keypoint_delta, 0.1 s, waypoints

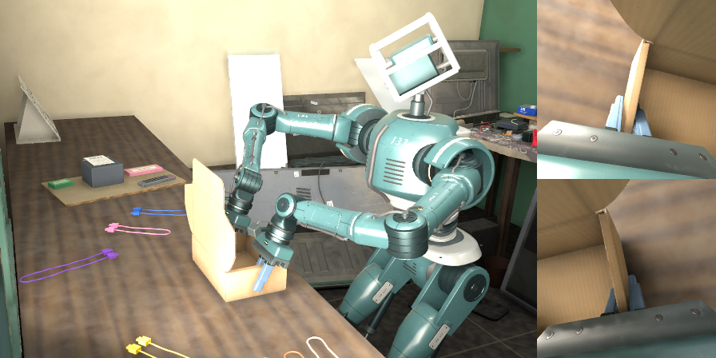R -110 698 1470, -35 92 -18, -43 1 90, 9. L -7 684 1252, -38 91 -18, -43 0 90, 14. Base. Camera 1516, 1 31 95, 100 -3 0

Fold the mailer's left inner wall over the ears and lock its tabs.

R499519505493498503497498495 L500508497498500506502501497 B500500500
